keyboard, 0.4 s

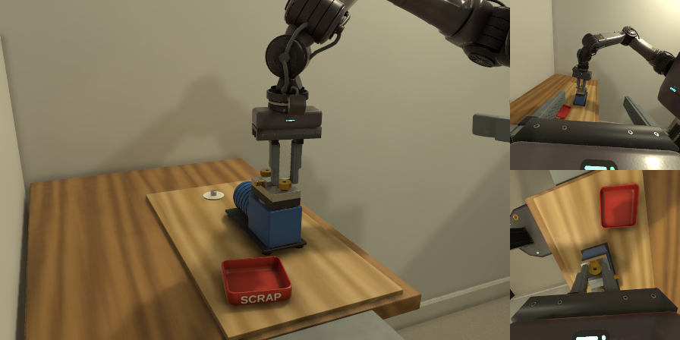R 55 281 781, 0 100 0, -98 0 -19, 24. L 276 100 464, -41 10 91, 91 -7 41, 110. Base. Camera 434, 0 33 95, 100 -1 0

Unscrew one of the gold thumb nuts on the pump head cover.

R> q16 z15
